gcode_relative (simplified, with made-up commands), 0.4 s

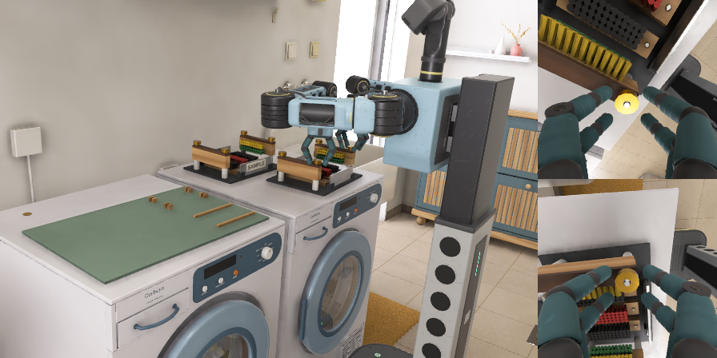R 391 -224 965, 0 0 -100, -100 5 0, 34, tips 19 -25 131, 19 25 131, -19 25 131, -19 -25 131. L 374 30 965, 0 0 -100, -86 -52 0, 34, tips 19 25 131, 19 -25 131, -19 -25 131, -19 25 131. Base. Camera -478 1460 1420, 56 -77 -30, -80 -60 6

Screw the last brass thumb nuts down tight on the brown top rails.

T1 G91 G1 X0.8 Y7.7 Z0.4 A0.0 B0.1 C0.7 S22.1
T1 M100 (thumb) -0.1 7.4 0.0
T1 M100 (index) 0.0 -6.2 0.0
T1 M100 (middle) 0.0 -5.2 0.3
T1 M100 (ring) 0.0 7.5 0.1
T2 G91 G1 X-3.5 Y7.8 Z-0.6 A-0.1 B0.0 C0.5 S20.3
T2 M100 (thumb) -0.1 -7.2 0.0
T2 M100 (index) 0.0 7.2 0.2
T2 M100 (middle) 0.0 7.0 0.0
T2 M100 (ring) 0.0 -9.0 -0.1
